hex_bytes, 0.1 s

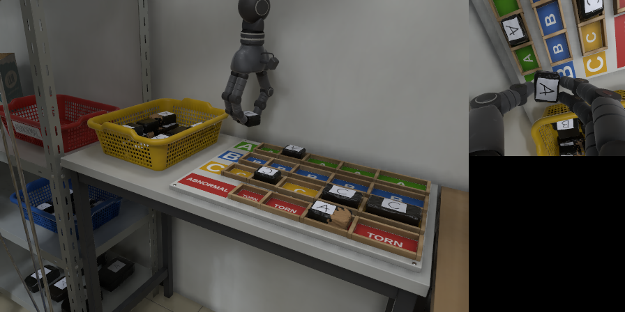R 51 276 949, 1 100 2, -77 2 -64, 40, tips 0 -32 176, 15 31 178, -15 31 178. Base. Camera 398, 2 39 92, 100 -5 0

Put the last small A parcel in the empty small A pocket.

87279E8458057F170BD55800800800800800800800800800800800800
